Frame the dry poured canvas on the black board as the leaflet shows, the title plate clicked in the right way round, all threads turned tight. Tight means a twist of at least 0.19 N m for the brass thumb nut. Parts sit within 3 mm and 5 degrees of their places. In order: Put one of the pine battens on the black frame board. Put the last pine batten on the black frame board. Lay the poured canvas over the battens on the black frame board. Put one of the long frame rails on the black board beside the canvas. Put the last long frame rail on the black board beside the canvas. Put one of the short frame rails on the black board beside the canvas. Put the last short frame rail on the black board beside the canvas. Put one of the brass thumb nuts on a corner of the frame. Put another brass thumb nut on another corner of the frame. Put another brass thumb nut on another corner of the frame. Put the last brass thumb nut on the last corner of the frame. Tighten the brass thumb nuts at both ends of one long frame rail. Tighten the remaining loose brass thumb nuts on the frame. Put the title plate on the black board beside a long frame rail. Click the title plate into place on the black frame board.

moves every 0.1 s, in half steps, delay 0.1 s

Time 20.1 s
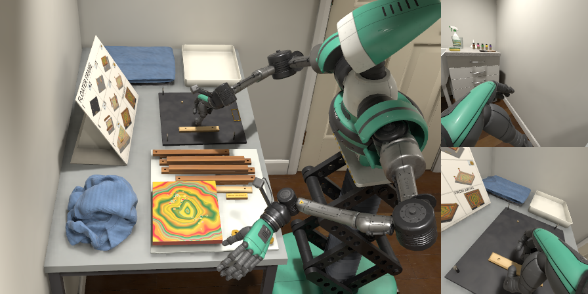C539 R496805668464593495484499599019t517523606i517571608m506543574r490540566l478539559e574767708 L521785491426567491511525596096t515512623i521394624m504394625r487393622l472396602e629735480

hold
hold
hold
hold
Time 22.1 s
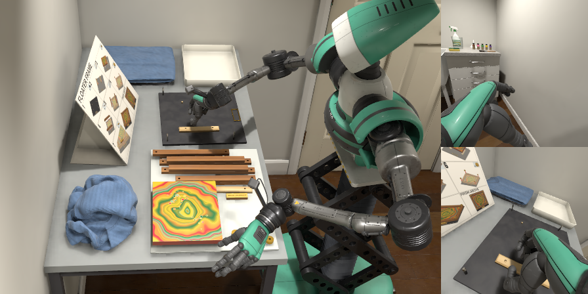C539 R493805667464593495484499599019t517523606i517571608m506543574r490540566l478539559e571767707 L519785491426567490510525596096t515512623i523394624m506394625r490461571l478461563e627735480

Rt501493511i500510513m499502516 Lr500500498
Rt502481517i501523517m499514536 Lr500500499
Rt498472514i505529511m499545546
Rt498474506i506519504m501559533
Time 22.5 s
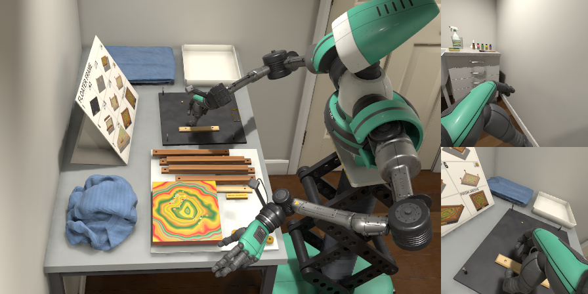C539 R493805667464593495484499599035t518515618i517584621m505545593r490540566l478539559e571767707 L519785491426567490510525596096t515512623i523394624m506394625r490460567l479461559e627735480

Rt499485500i503510499m501547513
Rt499494499i503503500
Rt499497499i502502499m501507499
hold
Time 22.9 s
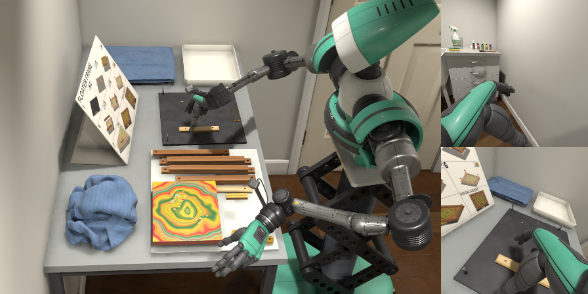C539 R493805667464593495484499599096t516490624i522605624m506604626r490540566l478539559e571767707 L519785491426567490510525596096t515512623i523394624m506394625r490460567l479461559e627735480

Rm500501500
Ri500501500
hold
hold
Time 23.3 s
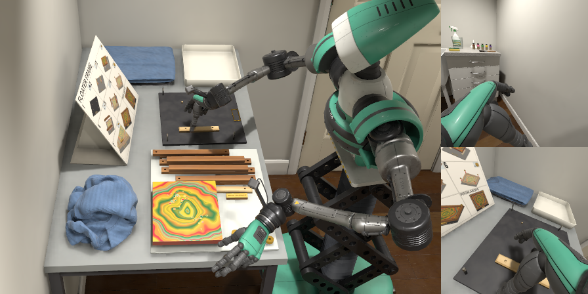C539 R493805667464593495484499599096t515488623i524606624m506606625r490540566l478539559e571767707 L519785491426567490510525596096t515512623i523394624m506394625r490460567l479461559e627735480

hold
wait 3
R500488474495500497500 L490502516511500490500
R498478444489498494500 L478504531519500481500
R496478420480498489500 L473506536523500476500
